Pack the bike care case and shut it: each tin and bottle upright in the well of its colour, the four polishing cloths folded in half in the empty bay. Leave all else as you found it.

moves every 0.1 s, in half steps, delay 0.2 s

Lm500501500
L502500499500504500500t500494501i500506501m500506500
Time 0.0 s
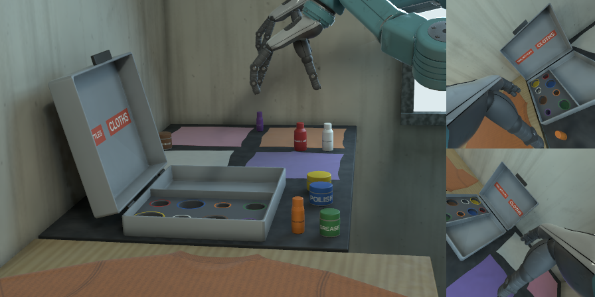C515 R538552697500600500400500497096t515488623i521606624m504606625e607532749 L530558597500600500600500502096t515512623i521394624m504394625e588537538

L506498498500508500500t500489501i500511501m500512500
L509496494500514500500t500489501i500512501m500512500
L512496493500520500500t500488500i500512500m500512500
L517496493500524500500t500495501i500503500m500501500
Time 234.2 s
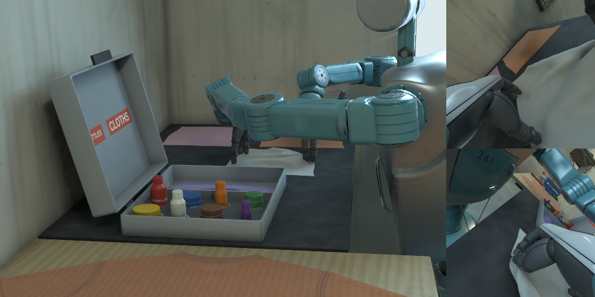C515 R557627714500600500470500405000t517544622i522555624m504554623e617582782 L509629733500600500470500405088t515505624i521402625m504402625e523584644

hold
L500502500t500496500i500502500m500501500
Lt500490501i500506501m500504500
Lt501484501i500510501m500506500
Lt500488501m500506500
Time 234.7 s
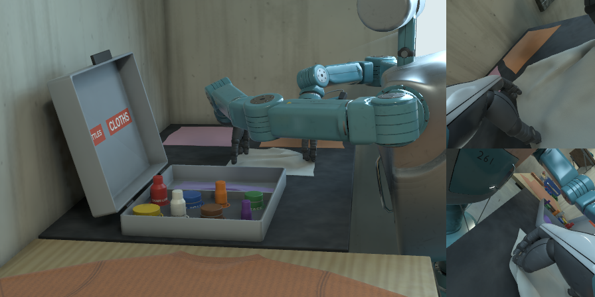C515 R557627714500600500470500405000t517544622i522555624m504554623e617582782 L509630733500600500470500405083t515501625i521404626m504402625e523584644

Li500506500m500506500
Lt500496500m500504500
Lt500498500i500502500
Lt500502500i500499500m500500501
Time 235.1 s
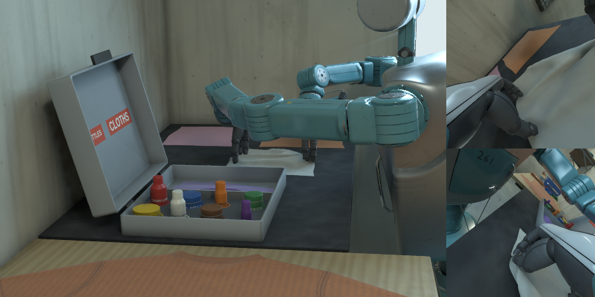C515 R557627714500600500470500405000t517544622i522555624m504554623e617582782 L509629733500600500470500405068t515493625i521411626m504409625e523584644

Lt500504499i500498499m500499500
Lt500505499
Lt500502500i500499500m500501500
Lt500493500i500505500m500504500
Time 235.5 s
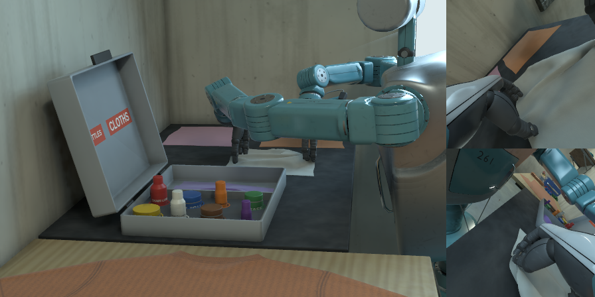C515 R557627714500600500470500405000t517544622i522555624m504554623e617582782 L509630733500600500470500405071t515495625i521410625m504409625e523584644

Lt501485500i500509500m500506500
Lt501484499i500510500m500507500
Lt501485499i500509500m500508500
Li500507500m500508500
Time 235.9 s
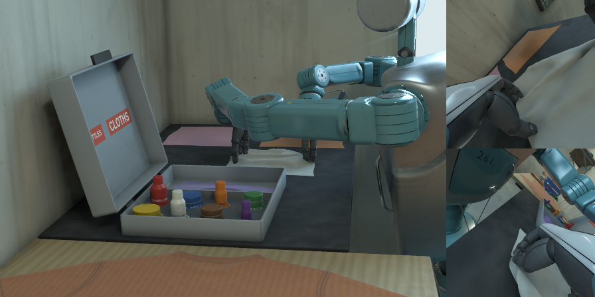C515 R557627714500600500470500405000t517544622i522555624m504554623e617582782 L509629733500600500470500405057t515487625i521417625m504414625e523584644

Lt500496500m500505500
Lt499504500i500501500m500501500
Lt499511500i500496500m500496500
Lt499512500i500495500m500495500
